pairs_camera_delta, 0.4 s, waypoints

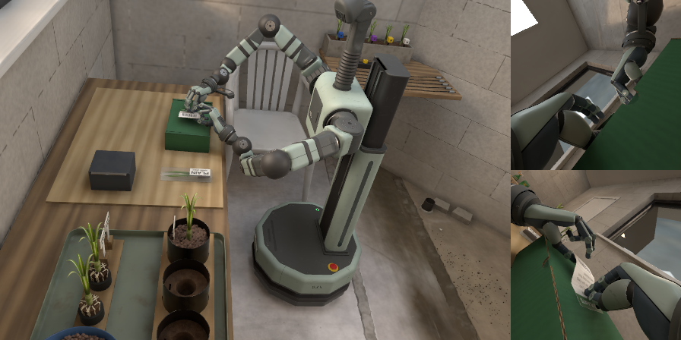R -239 -225 1541, -46 89 1, -31 -15 -94, 0, tips 11 40 102, 18 40 105, 3 42 105, -10 38 102. L -211 -198 1471, -96 -12 25, -2 93 37, 17, tips 12 -25 104, 20 -54 105, 5 -55 104, -8 -35 50. Base. Camera 903, 13 -77 -62

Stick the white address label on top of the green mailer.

R: position x=-1 y=+5 z=+4 rotation rx=+0.5 ry=+0.4 rz=-0.5 thumb thumb_x=+2 thumb_y=+1 thumb_z=-1 index index_x=-1 index_y=-4 index_z=-2 middle middle_x=+1 middle_y=-5 middle_z=-2 ring ring_x=+0 ring_y=+0 ring_z=+0 | L: position x=+0 y=+0 z=+0 grip=+11 thumb thumb_x=+1 thumb_y=+9 thumb_z=+0 index index_x=+0 index_y=-2 index_z=+0 middle middle_x=+0 middle_y=-2 middle_z=+1 ring ring_x=+0 ring_y=+2 ring_z=+6 | base forward=+0 left=+0 turn_left=+0.0
